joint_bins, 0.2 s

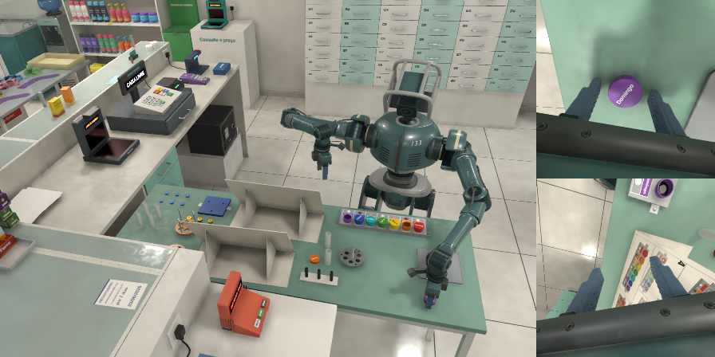R joints 136 78 -110 132 -66 102 -73, 292 -299 235, -1 1 -100, 78 62 0, 64. L joints 89 22 -115 45 -72 73 -68, 620 248 15, -1 1 -100, -100 -4 1, 64. Torso joints 423. Base. Camera 1735 194 1335, -71 -38 -60, -43 90 -6

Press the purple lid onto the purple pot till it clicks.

128 128 128 128 128 128 128 149 128 128 128 129 128 128 128 148 128 128 128 128
